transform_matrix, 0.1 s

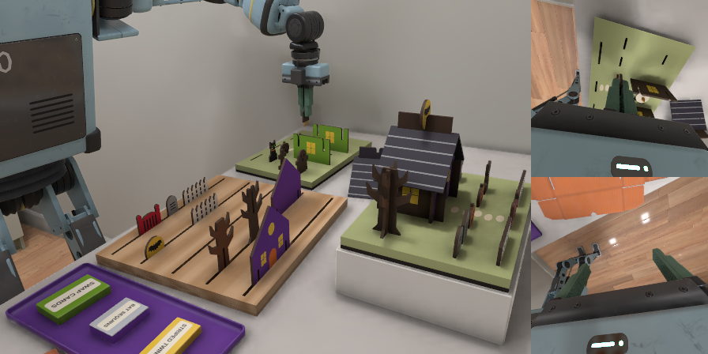R 310 -507 1057, 0 0 -100, 0 -100 0, 110. L 299 599 905, 0 -1 -100, 99 11 0, 4. Base. Camera 1026 -334 1235, -63 67 -40, 74 67 -5
right matrix: 1.000 0.000 0.000 0.310 0.000 -1.000 0.000 -0.507 0.000 0.000 -1.000 1.057; gripper: 0.110
left matrix: -0.108 0.994 0.001 0.299 0.994 0.108 -0.010 0.599 -0.010 0.000 -1.000 0.905; gripper: 0.004
base: 0.000 0.000 0.000

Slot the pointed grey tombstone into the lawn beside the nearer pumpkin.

left matrix: -0.104 0.995 0.000 0.295 0.995 0.104 -0.003 0.616 -0.003 0.000 -1.000 0.886; gripper: 0.000
